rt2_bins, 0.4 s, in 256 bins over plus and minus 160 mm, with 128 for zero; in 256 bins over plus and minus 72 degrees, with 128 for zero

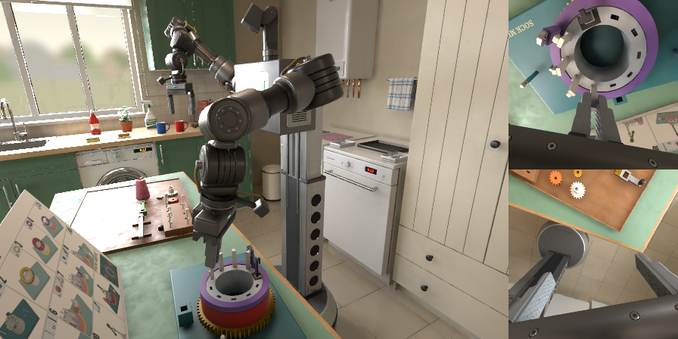R 372 -228 347, 0 0 -100, 50 -87 0, 110. L 572 558 127, 13 -13 -98, 71 71 0, 8. Base. Camera 743 1053 482, -47 -83 -31, -86 50 -4

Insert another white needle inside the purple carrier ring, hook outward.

0 128 128 128 128 128 128 0 128 128 121 128 128 128 255 128 128 128
